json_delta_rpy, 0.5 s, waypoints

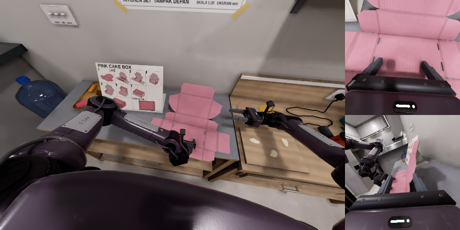R 556 -224 148, -3 100 0, 96 3 -28, 56. L 417 13 18, 72 -3 -70, -4 -100 0, 110. Base. Head 13 54. Camera 126 13 656, 57 13 -81, 22 -98 0

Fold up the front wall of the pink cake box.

{"right": {"position": {"x": -68.5, "y": 50.2, "z": -24.2}, "rotation": {"roll": -29.7, "pitch": -6.1, "yaw": 4.1}, "grip": 0.33}, "left": {"position": {"x": -37.6, "y": 0.4, "z": 38.0}, "rotation": {"roll": 6.5, "pitch": 9.8, "yaw": -19.4}, "grip": 0.44}, "base": {"forward": 0.0, "left": 0.1, "turn_left": 0.0}}
